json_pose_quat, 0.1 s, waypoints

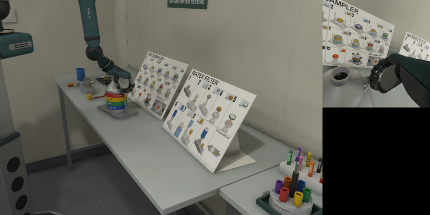R 398 -369 993, 28 9 -96, 31 -95 0, 22, tips 9 30 123, 26 65 126, 6 69 125. Base. Camera -799 -1024 1412, 87 33 -36, 36 -93 0
{"arm": {"position": [0.398, -0.369, 0.993], "rotation": [0.023, -0.977, -0.155, -0.145], "gripper": 0.022, "thumb": [0.009, 0.030, 0.123], "index": [0.026, 0.065, 0.126], "middle": [0.006, 0.069, 0.125]}, "base": [0.000, 0.000, 0.000]}

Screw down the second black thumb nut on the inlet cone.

{"arm": {"position": [0.396, -0.369, 0.993], "rotation": [0.022, -0.977, -0.153, -0.144], "gripper": 0.037, "thumb": [0.012, 0.020, 0.123], "index": [0.025, 0.074, 0.125], "middle": [0.006, 0.078, 0.125]}}
